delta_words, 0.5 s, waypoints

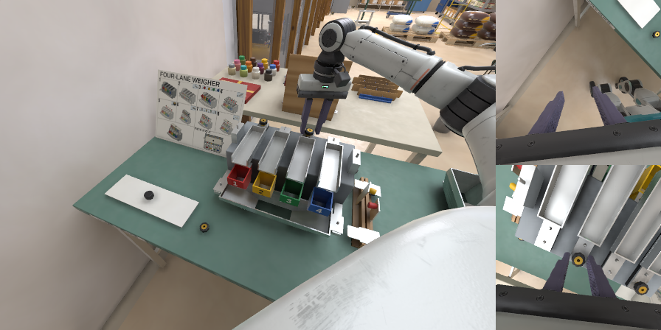R 203 368 513, 0 100 0, -100 0 7, 37. L -412 266 -11, 0 100 0, 89 0 46, 61. Base. Head -27 46. Camera 1357, 0 72 69, 100 0 0

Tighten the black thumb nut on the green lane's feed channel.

R right 0 ccw 15 close 6 L right 1 near 1 B500500500 E502500
